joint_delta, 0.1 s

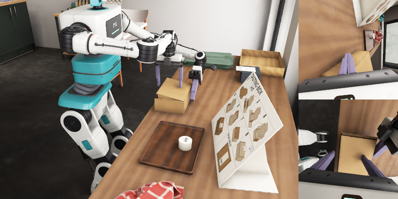R joints 84 -1 -92 85 81 -88 3, 405 83 90, 4 0 -100, 99 -10 4, 110. L joints 51 28 -56 61 107 -71 7, 533 61 29, -8 -79 -61, -6 -61 79, 0. Torso joints 354. Base. Camera 608 -1210 685, -21 86 -47, 97 23 -1

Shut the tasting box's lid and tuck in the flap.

R486500509469527498467499 L500500500500500500500505 B500500500
